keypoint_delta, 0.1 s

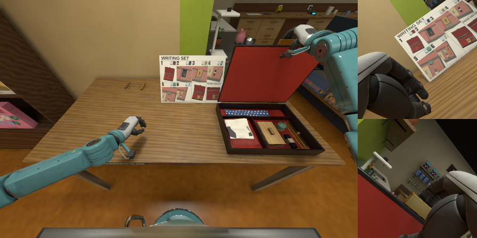R 459 186 578, 12 73 67, 13 -68 72, 50, tips 15 15 125, 21 81 125, 4 79 126. L -173 458 346, 25 85 46, -13 50 -85, 4, tips 15 -37 124, 21 -57 126, 4 -56 125. Base. Head 0 49. Camera 1363, 0 75 66, 100 0 0

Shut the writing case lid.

R503498478496505493495500502t500499500i500501500m500500500 L500500500500498504499502496t500500500i500500500m500499500 B500500500
